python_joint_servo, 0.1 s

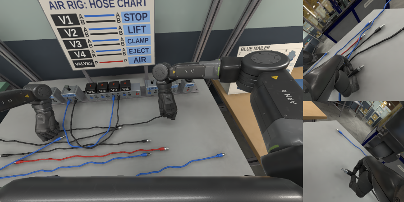R joints 88 19 -107 89 -63 94 52, 347 -86 914, 0 0 -100, -97 -25 0, 0, tips 17 38 106, 19 53 107, 6 45 63, -10 43 56, -22 42 51. L joints 89 72 -120 87 -78 93 16, 277 492 855, 0 0 -100, 100 8 0, 9, tips 17 -30 106, 18 -64 107, 6 -43 74, -10 -41 66, -21 -39 60. Torso joints 344. Base. Head 0 54. Camera 70 2 1426, 58 0 -82, 0 -100 0
right.servo_j([1.529, 0.332, -1.862, 1.551, -1.093, 1.645, 0.911])
right.gripper.move(0.000)
right.move_thumb(0.017, 0.038, 0.106)
right.move_index(0.019, 0.053, 0.107)
right.move_middle(0.006, 0.045, 0.063)
right.move_ring(-0.010, 0.043, 0.056)
right.move_little(-0.022, 0.042, 0.051)
left.servo_j([1.549, 1.263, -2.098, 1.525, -1.354, 1.630, 0.285])
left.gripper.move(0.009)
left.move_thumb(0.017, -0.030, 0.106)
left.move_index(0.018, -0.064, 0.107)
left.move_middle(0.006, -0.043, 0.074)
left.move_ring(-0.010, -0.041, 0.066)
left.move_little(-0.021, -0.039, 0.060)
torso.move(0.344)
base.move(0.000, 0.000, 0.000)
head.move(-0.001, 0.944)

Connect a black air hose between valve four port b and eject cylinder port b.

right.move_thumb(0.021, 0.060, 0.090)
right.move_index(0.024, 0.033, 0.092)
right.move_little(-0.021, 0.042, 0.050)
left.servo_j([1.551, 1.264, -2.097, 1.533, -1.353, 1.631, 0.292])
left.move_thumb(0.018, -0.029, 0.107)
left.move_index(0.017, -0.064, 0.107)
head.move(-0.003, 0.943)
